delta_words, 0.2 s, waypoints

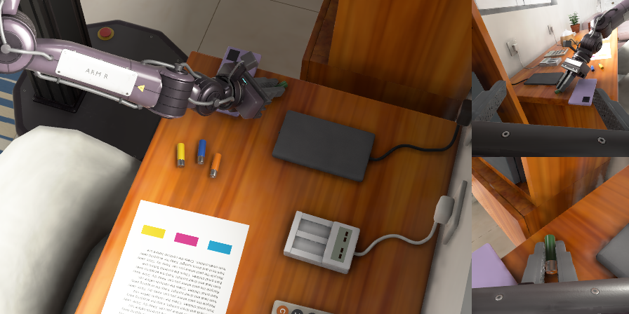R 78 1316 882, 69 57 45, 55 0 -84, 13. L 45 1143 1184, 12 7 -99, -94 33 -9, 110. Camera 1333, 0 88 48, 100 0 0

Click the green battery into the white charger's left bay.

R up 30 near 4 close 13 L near 1 tipaway 0
